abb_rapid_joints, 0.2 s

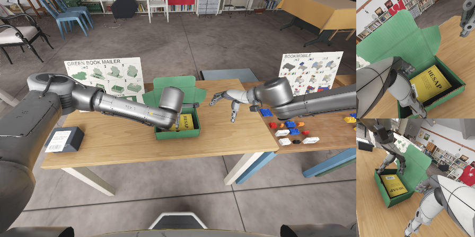R joints 87 76 -121 118 0 -7 100, 575 -208 188, 2 20 -98, 77 62 14, 104, tips 9 -10 133, 25 113 135, 7 112 135, -11 114 131. L joints 73 35 -90 116 36 -83 111, 592 -1 136, -4 -6 -100, -99 -9 5, 104, tips 9 11 133, 25 -113 135, 7 -113 135, -11 -113 131. Torso joints 784. Base. Head 0 50. Camera 133 -2 677, 64 0 -77, -1 -100 0
T_ROB_R: MoveAbsJ [87.1,76.2,-121.3,117.7,-0.4,-7.1,100.0], vmax, fine, tool0;
T_ROB_R: g_MoveTo 103.7;
T_ROB_R: Set_thumb [8.8,-10.0,133.1];
T_ROB_R: Set_index [24.8,112.8,134.6];
T_ROB_R: Set_middle [6.8,112.0,135.0];
T_ROB_R: Set_ring [-11.5,113.6,131.3];
T_ROB_L: MoveAbsJ [72.6,35.1,-90.3,115.7,35.7,-82.6,111.1], vmax, fine, tool0;
T_ROB_L: g_MoveTo 103.7;
T_ROB_L: Set_thumb [8.7,10.7,132.8];
T_ROB_L: Set_index [24.7,-112.6,134.8];
T_ROB_L: Set_middle [6.5,-112.6,135.4];
T_ROB_L: Set_ring [-11.1,-113.4,131.2];
Set_torso [783.8];
Set_base [0.0,0.0,0.0];
Set_head [-0.5,50.3];

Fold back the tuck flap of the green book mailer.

T_ROB_R: MoveAbsJ [83.7,75.7,-116.8,113.2,3.2,-1.6,102.4], vmax, fine, tool0;
T_ROB_R: g_MoveTo 91.2;
T_ROB_R: Set_thumb [9.8,-1.0,134.1];
T_ROB_R: Set_index [24.8,102.8,135.6];
T_ROB_R: Set_middle [6.8,103.1,135.0];
T_ROB_R: Set_ring [-11.5,106.6,131.3];
T_ROB_L: MoveAbsJ [76.3,36.9,-89.2,119.6,37.0,-85.8,112.0], vmax, fine, tool0;
T_ROB_L: g_MoveTo 94.2;
T_ROB_L: Set_thumb [9.7,1.7,133.8];
T_ROB_L: Set_index [24.7,-105.6,135.8];
T_ROB_L: Set_middle [6.5,-105.6,135.4];
T_ROB_L: Set_ring [-11.1,-106.4,131.2];
Set_base [0.1,-0.1,0.0];
Set_head [-0.6,50.3];
